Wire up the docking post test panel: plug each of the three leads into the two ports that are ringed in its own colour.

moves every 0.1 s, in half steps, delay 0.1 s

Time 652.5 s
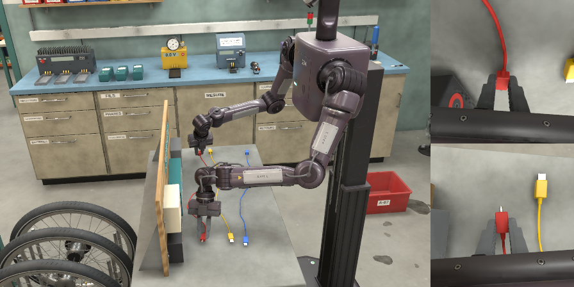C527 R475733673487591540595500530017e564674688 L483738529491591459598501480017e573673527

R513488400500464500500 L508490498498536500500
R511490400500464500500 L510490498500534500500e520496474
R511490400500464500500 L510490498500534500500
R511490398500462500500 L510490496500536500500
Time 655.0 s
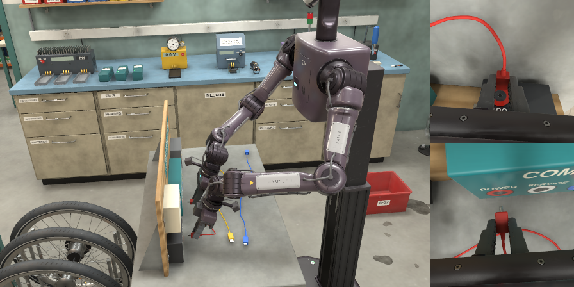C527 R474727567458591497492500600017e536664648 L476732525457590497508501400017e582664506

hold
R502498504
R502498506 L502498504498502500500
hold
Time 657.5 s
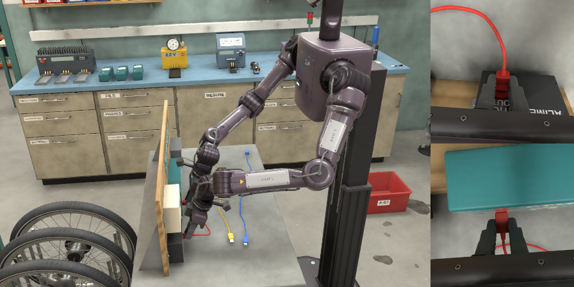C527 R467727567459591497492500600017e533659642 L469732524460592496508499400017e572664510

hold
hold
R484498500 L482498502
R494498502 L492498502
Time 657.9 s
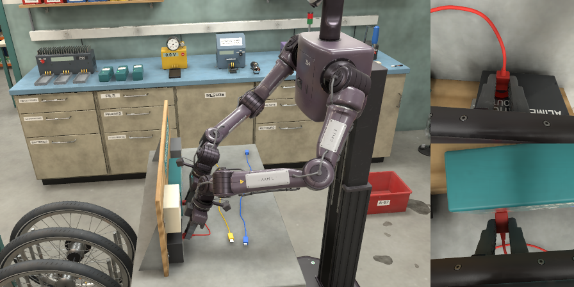C527 R467727567459591497492500600017e533659642 L469732524460592496508499400017e572664511

R498498502 L498498502
R502498504 L500498502
L500498504
hold
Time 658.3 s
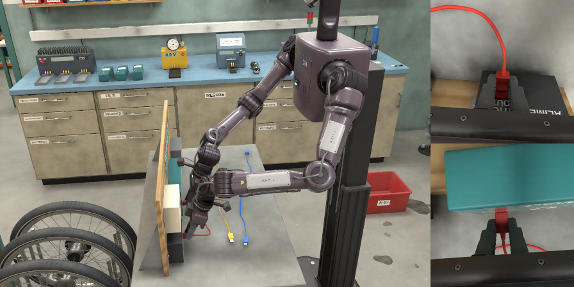C527 R467727567458591497492500600017e533661644 L469732524459591496508500400017e574664509

hold
R502498502500500500500 L502498502500500500500 B500500500
hold
hold
R502498504
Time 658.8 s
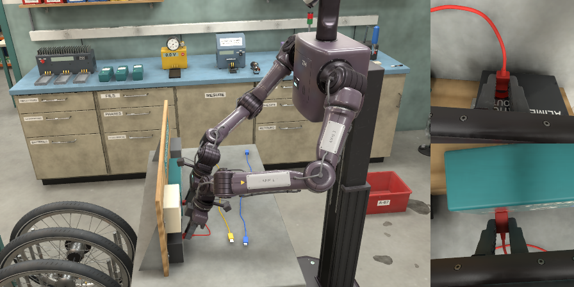C527 R467727567458591497493500600017e533661644 L469732524459591496508500400017e575664509

R502498502 L502498502
hold
hold
hold
R502498502500500500512 L502498502500500500512
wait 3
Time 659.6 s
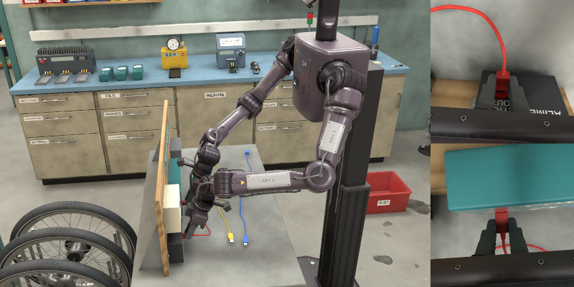C527 R467727567458591497493500600019e533661644 L469732524459591497508500400022e575664509

R506494506500502500500 L504496502500498500500
R520474520500512502500 L510488502500488502500
R533456540498522502500 L518480502500476502500
R535450568498528502500 L526474502500468502500
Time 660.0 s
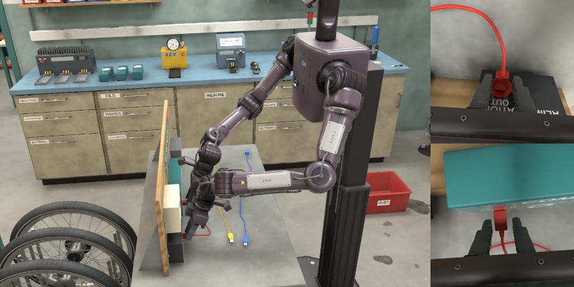C527 R468725568458591499496500600029e535662646 L470731524458591495512500401029e576665509

R533454590500534500500 L528472504500464502500
R527464600502536500500 L528474504500464500500
R521474604502536500500 L526474504500464498500
R515482608500536500500 L528474504500462500500
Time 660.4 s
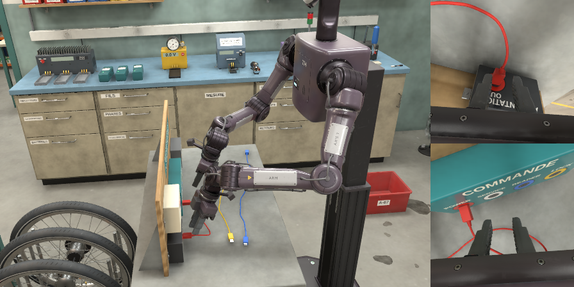C527 R475715585458590508520501598029e543671657 L476725524460590485537501407029e581668511

R515490610500536500500 L530476506500462500500
R517496612502536500500 L534478508498462500500
R515500610502536500500 L536482510498464500500
R513506608500536500500 L536488512500464500500
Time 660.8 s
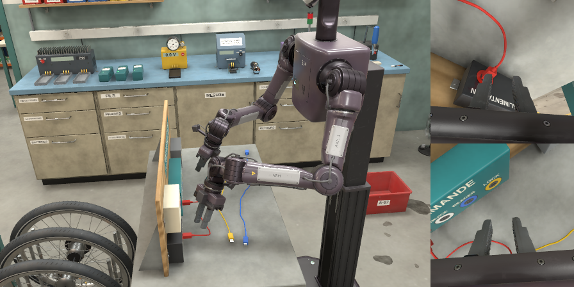C527 R479713609462590519546501589029e553675669 L482720525466590474562501422029e584672518

R513510606500536500500e538508536 L536492514500462500500
R513514608500536500500e538506532 L538498512500462500500
R513516606500534500500e536500534 L538504514500464500500
R513518604502534500500e532498536 L536510514500464498500
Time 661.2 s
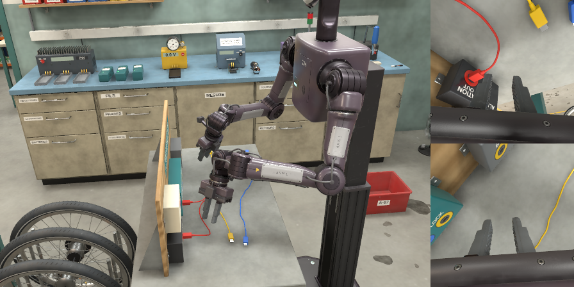C527 R481715633468591528569501573029e562677678 L490719528475591466582501443029e587676523

R513520604502536500500e530498532 L534512514500464498500
R513524604500536500500e530498528 L534516512500462500500
R511524602500534500500 L534518512500462500500
R513524600500534500500 L534520512500464500500
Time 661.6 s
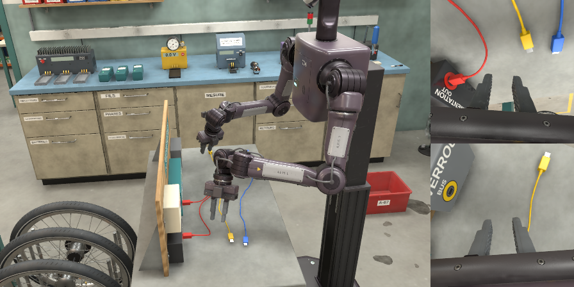C527 R483720656477591536586501552029e570677686 L497722531487591460595500468029e589677525

R513524602500536500500 L532520512500464500500
R513526600502534500500 L532520512500464500500
R511526594502532500500 L528522512500466500500
R509524574500526500500 L520520508500472500500
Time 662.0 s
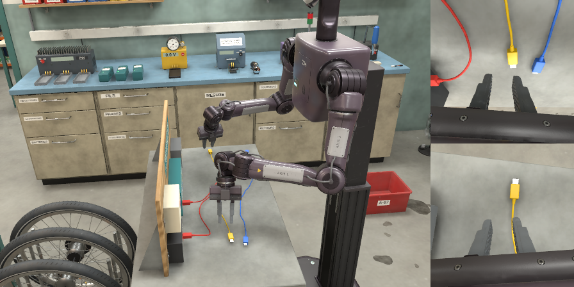C527 R486727682489590541597500524029e577676691 L505727534500591458600500500029e589678527

R507518550500520500500 L514514504500480500500
R506510522 L506506500500490500500
hold
L502500498
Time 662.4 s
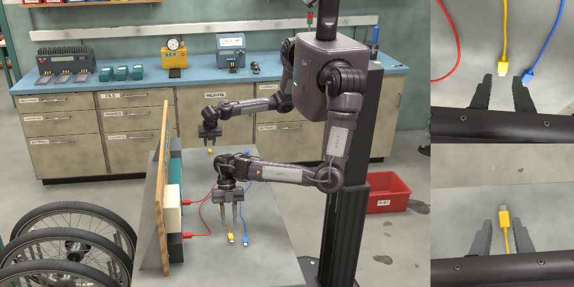C527 R487730691495591542599500512029e577676691 L507730535505591458599500512029e589678528

hold
R502498500
hold
L502500498
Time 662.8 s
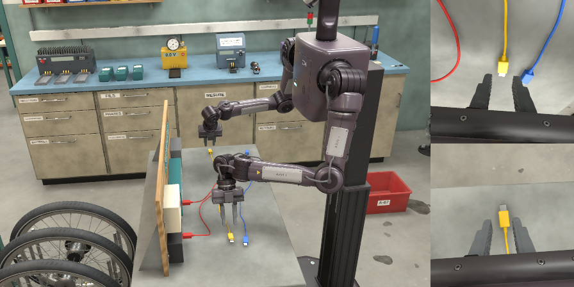C527 R487730691494591542599500512029e577675691 L507730535505591458599500512029e589678528

R502498498 L502500496
hold
hold
R502502498 L502502498
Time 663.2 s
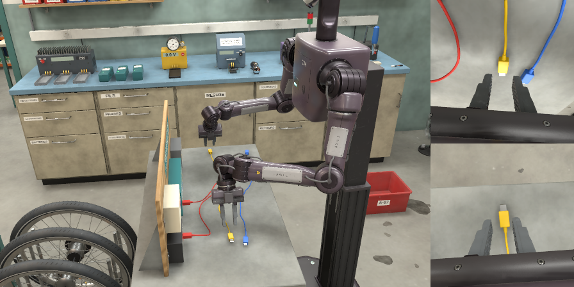C527 R487730691494590542599500513029e577675691 L507730535505591458599500512029e589678528

R504528502 L504528490
R506552508500498500500 L504552484500498500500
R504546506500496500500 L504548488
R502530500 L502530496
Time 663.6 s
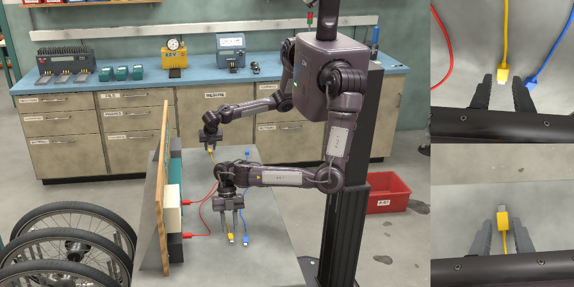C527 R487738692494590542599500514029e577675693 L507738533506591458599500513029e589677527

R502516500 L502516500
R504508500 L502508500
hold
hold
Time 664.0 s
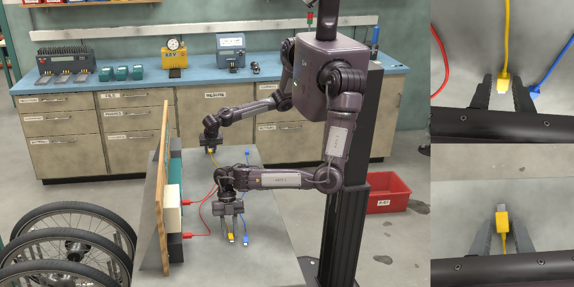C527 R487741692494591542599500514029e576674693 L507741533506591458599500513029e588677526

R502498498500500500471 L502500500500500502471
hold
L504498498500500500500
L502498498
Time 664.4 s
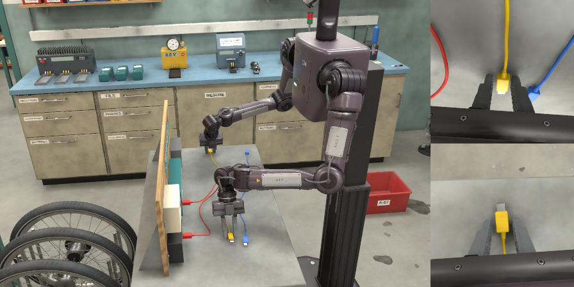C527 R487741692494591542599500514029e576675693 L507741533505591458599500513018e588677526

hold
hold
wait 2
R500488498500490500500 L512482510500512500500
R498478494500478500500 L524466524500524500500
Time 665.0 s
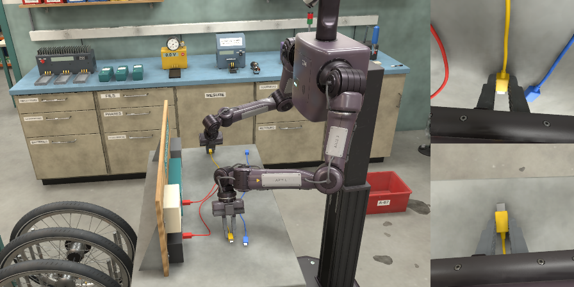C527 R487741692494591542599500514017e576675693 L507741533505591458599500513017e588677526

R496472488500472500500 L531464540500530500500
R494470482500468500500 L533470556500534500500
R490474476500466500500 L525476566500538500500
R488480472500466500500 L513482572500538500500e496500506
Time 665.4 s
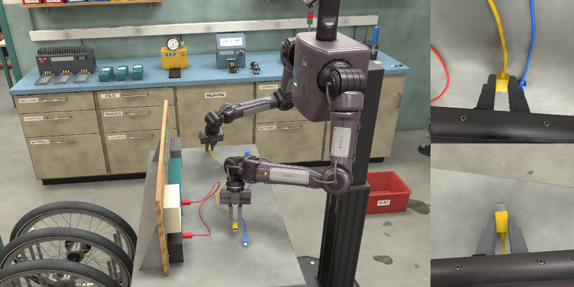C527 R486736689485591540594500534017e579674695 L513734541496591458600500491017e595677523

R486482470500466500500 L499486574500536500500e480502514
R486484468500466500500 L489488576500536500500
R488488466500464500500 L481488576500536498500
R488488466500464502500e490494510 L473490574502538500500
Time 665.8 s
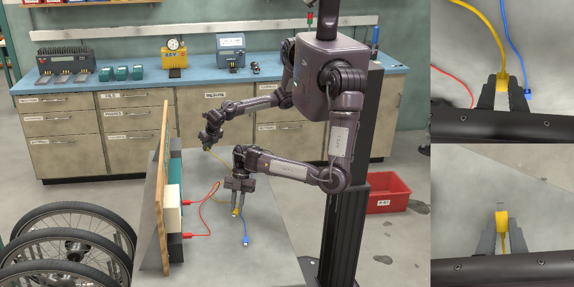C527 R483732683476591535582500558017e579673697 L513731558484590460593500463017e591677524

R488488466498466500500e486494510 L465492572502536500500
R488488464498466500500e486496504 L461492570500536500500
R488492464500466500500e488498502 L455492565500538500500
R486492464500466500500 L453494563502538500500
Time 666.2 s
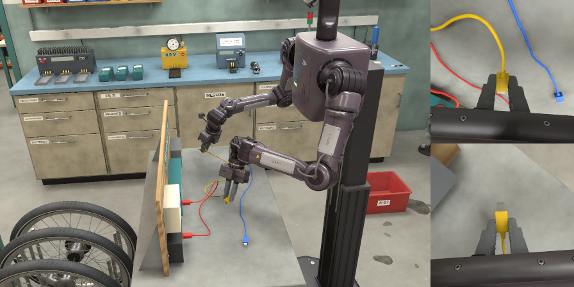C527 R480730675467591526563500578017e577671699 L505729574474590466578500438017e581676530

R486490464500466500500 L451494563502538500500
R488492464500466500500 L451494561502536500500
R486492464500466502500 L449494559502536500500
R484492464500466502500 L449494559500538502500
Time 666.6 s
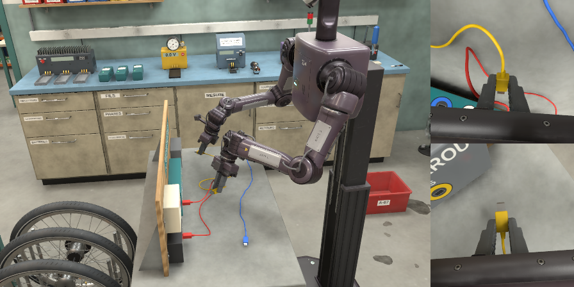C527 R476729668461591517541500591017e574671700 L494728589466591476557500418017e570674536

R484494466500464500500 L449494559500538502500
R484492468500464500500 L447494557502536500500
R480492468500466500500 L447494559502538500500
R478494472500468500500 L449494555502536500500e446460533
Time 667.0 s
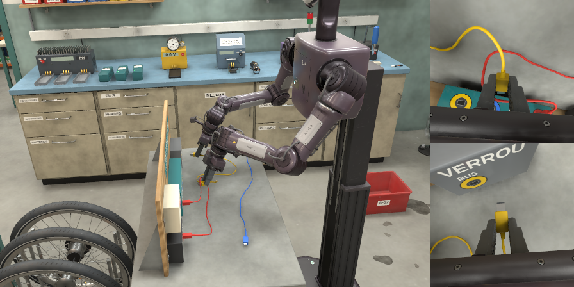C527 R472727660458590506514500599017e570670700 L482728602460591486532500405017e558668542

R482496480500474500500 L457494541502530500500
R486498490500482500500 L468494528502522500500
R490496496498490500500 L482496516502512500500
R496496498500496500500 L492494510
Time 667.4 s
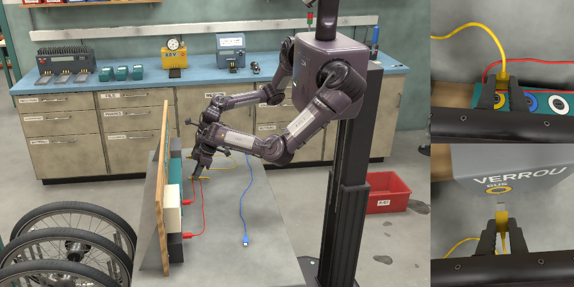C527 R467727656458591497494500600017e565669700 L471727611459591495510499401017e549661547

hold
R502498500
hold
hold
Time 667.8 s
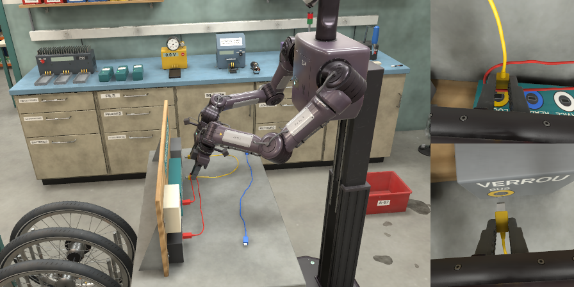C527 R467727655458591497492500600017e564669699 L470727611459591496508499400017e548660548

hold
hold
R498500500 L500498504502500502500
R490500500 L494498508
R484500498 L488496508502502502500
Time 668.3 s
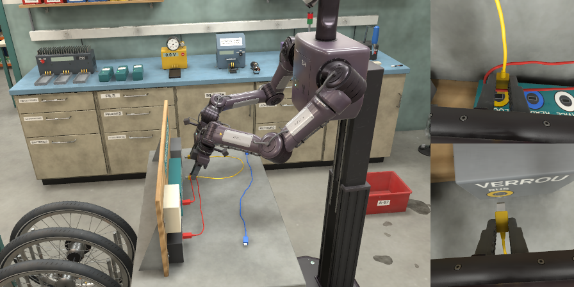C527 R466727656458591497492500600017e564669699 L469727611458591496508499400017e548660548

R482500498 L484496506
R482500498 L484496506
R482498498 L484496506
R480500500 L480494506
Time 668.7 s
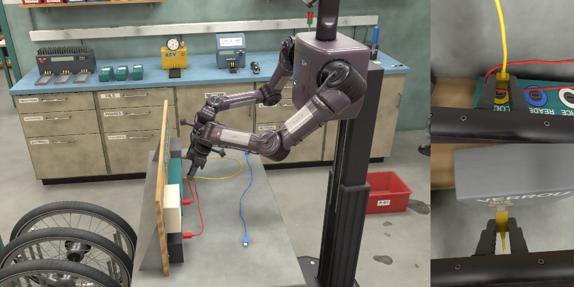C527 R462727655458591497492500600017e561669698 L467728611458591496508499400017e546658550

R476500500 L476494506504500504500
R478500500 L474494506
R474500498 L472496506
R474500500
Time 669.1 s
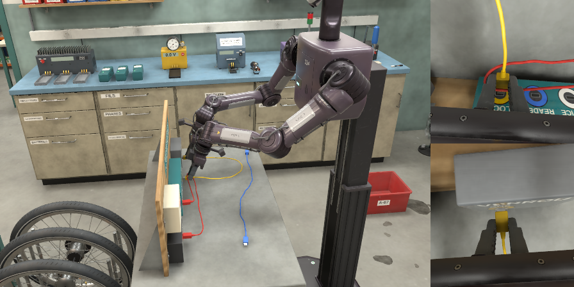C527 R461727655459591497492500600017e558669695 L467727611460591496508499400017e545657553

R472500500 L470496506
R474500500
R472500498
R470500498
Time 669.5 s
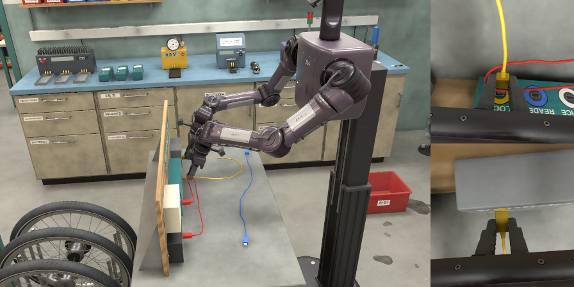C527 R460727655459591497492499600017e556669694 L467727611460592496508499400017e545657553

hold
R468500498
hold
hold
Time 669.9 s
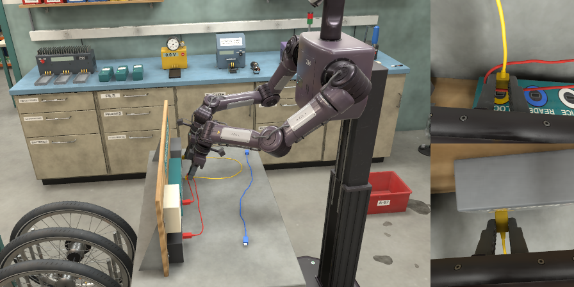C527 R460727655460592497492499600017e556669694 L467727611460592496508499400017e545657553

R474500498 L482496506
R482500500 L494496508
R488500500 L506496508
R494500500 L518496508
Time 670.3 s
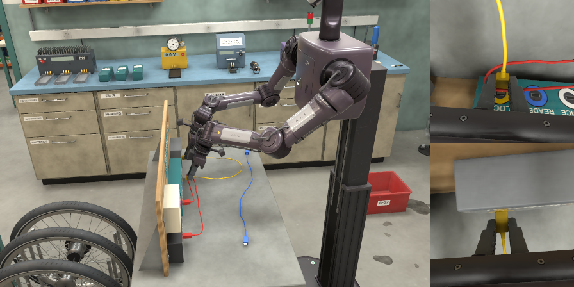C527 R460727655460591497492499600017e557669695 L466727611459591496508500400017e546658551

R496500500 L522498508
R498500500 L518498508
L512496506
hold
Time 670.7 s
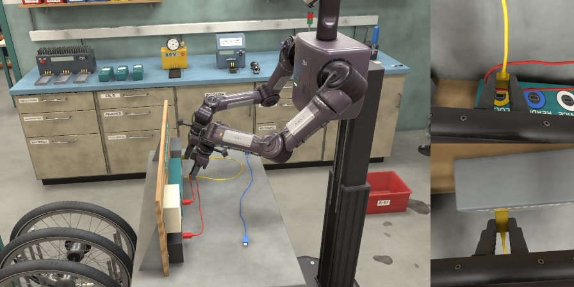C527 R460727655459591497492500600017e558669696 L469727612457590497508500400017e548660549

hold
hold
R496500500 L502498506
R490498498 L496498506502500500500
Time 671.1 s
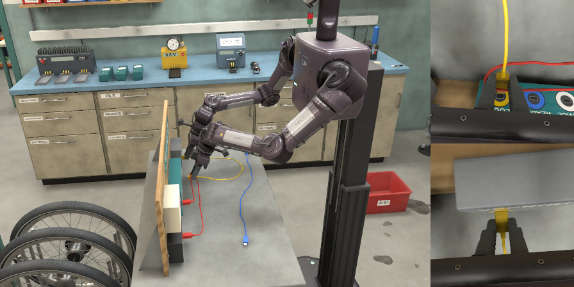C527 R460727655458591497492500600017e559669696 L470727612457590497508500400017e548660548

R486498498 L488496506
R484500498 L482496506
R482500500 L478498504
R480500500 L478498506
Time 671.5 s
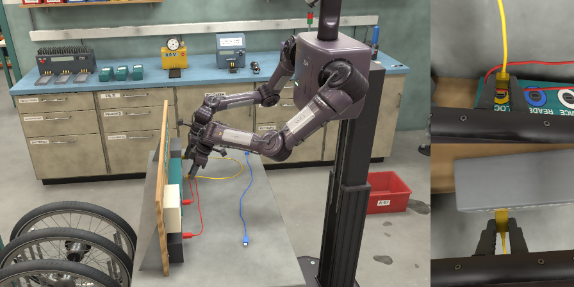C527 R460727655459591497492499600017e558669695 L467727612458590496508500400017e547659550

R478500498 L480498508
R476500498 L478496506
L480498504
L480498506502500502500
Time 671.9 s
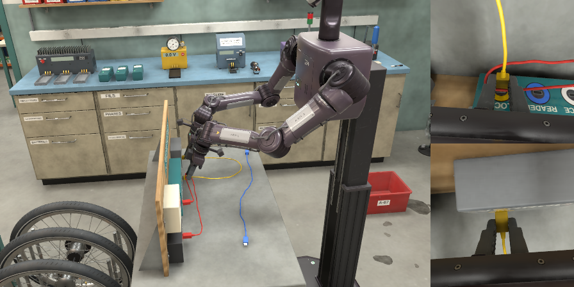C527 R460727655459591497492499600017e557669694 L465727612459591497508500400017e545657553

R474500498 L478498504
L476498504
R472500498 L474498504
L474498504
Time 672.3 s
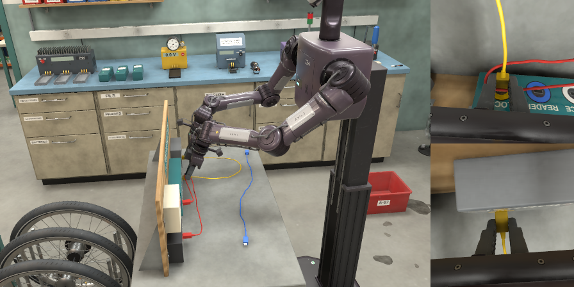C527 R460727655460591497492499600017e557669694 L464727611459591497508500400017e544656554

L476498504
R470500498
L474498504
hold
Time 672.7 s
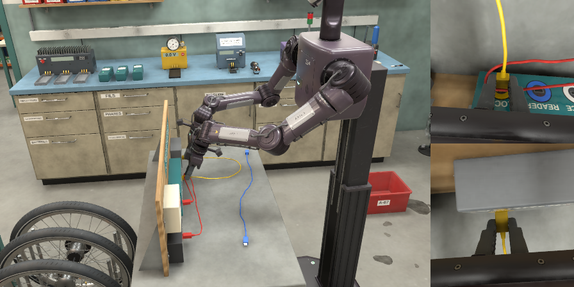C527 R460727655460591497492499600017e556669694 L463727611459591497508500400017e544656554

hold
R480500498 L484498506
R490500500 L494498506
R496500500 L500498506
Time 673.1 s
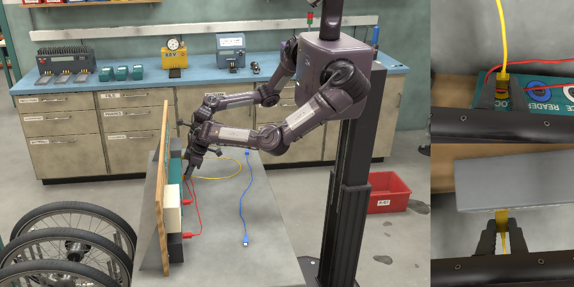C527 R460727655460591497492499600017e557669694 L463727611459591497508500400017e544656554

R500500498 L504498506
hold
hold
R502498500500500500500 L502498500500500500500 B500500500
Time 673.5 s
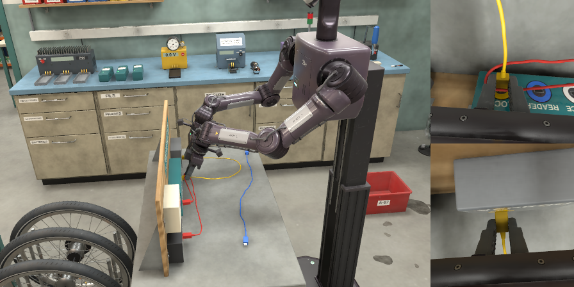C527 R460727655458591497492500600017e559669696 L463727611458591496508500400017e545658552

hold
hold
hold
R502498500500500500512 L502498500500500502512
hold
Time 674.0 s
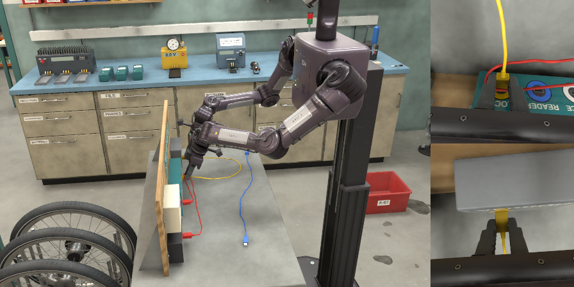C527 R460727655459591497492500600017e559669696 L463727611458591496507499400017e545658552

hold
hold
L502498504502500500500
hold
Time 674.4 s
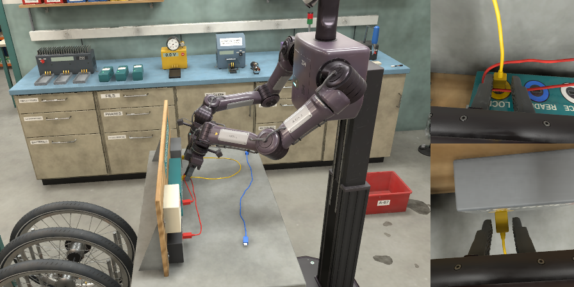C527 R460727655459591497492500600029e559669696 L463727610458591496508499400026e545658551

L504496508502500500500
R512490504500510502500 L518486506504492500500
R524478506498522504500 L534474500504484502500
R540472511500530502500 L548470483502478502500
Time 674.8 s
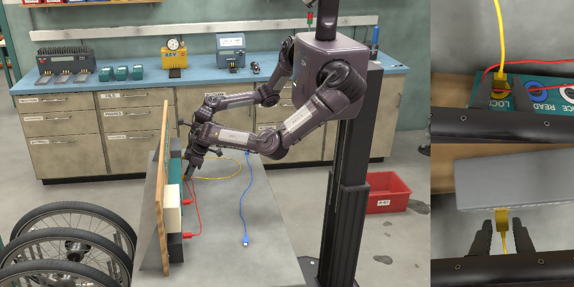C527 R461726656458591499497500600029e562670696 L465726610459591495512500401027e547660550

R548468515500534500500 L557474463502474502500
R552470517500536500500 L555482443500470500500
R554476519500536500500 L551490433500468500500
R554482519502536500500 L549496433500468500500
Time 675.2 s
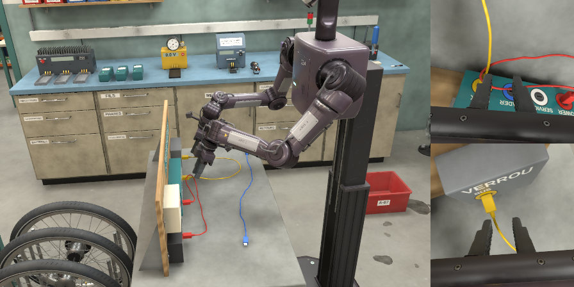C527 R472720660459591509523501597029e572674693 L476721602460591487532501405029e558668543

R556486521502536500500 L547500433500468500500
R558490525500536500500 L545500435500470500500
R558494527500536500500 L543500435500470500500
R558498525500536500500 L543502435498470500500
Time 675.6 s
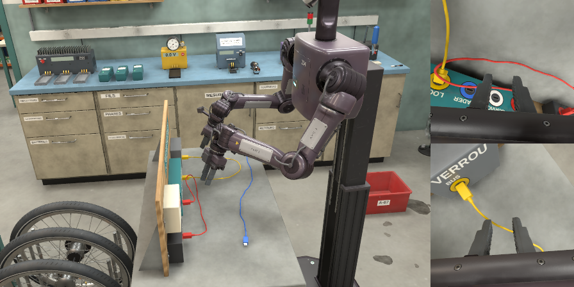C527 R482717664462590519546500589029e580676691 L485721590463591479551501414029e566673538

R558502525500538500500 L543504433498470500500
R558504525502538500500 L541504431500470500500
R556506523502536500500 L541506433500470500500
R556510523500536500500 L541506435500470500500
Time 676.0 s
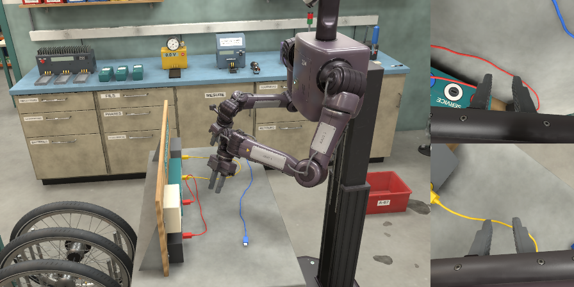C527 R495718670469590529570500572029e590675693 L494722575469591471569501428029e577676532

R558512525500536500500 L541506433500470500500e540506487
R558512525500536500500e532492502 L541506433500470500500e540506489
R558514525500536500500 L541506435498470500500
R556514525500536500500 L541508435498470500500
